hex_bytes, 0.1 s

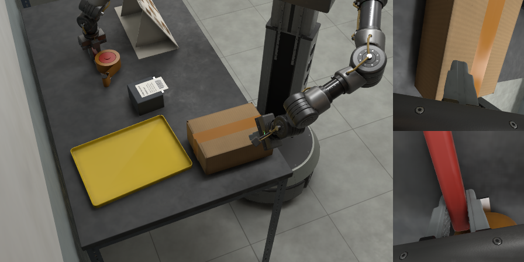R -479 1377 1603, -6 100 7, 85 1 52, 22. L 171 1247 1015, -43 79 44, -27 -57 77, 0. Base. Camera 1397, -1 77 64, 100 2 0

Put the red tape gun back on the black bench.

7FD80280880180C8008BC800800800800800800FF6800800800
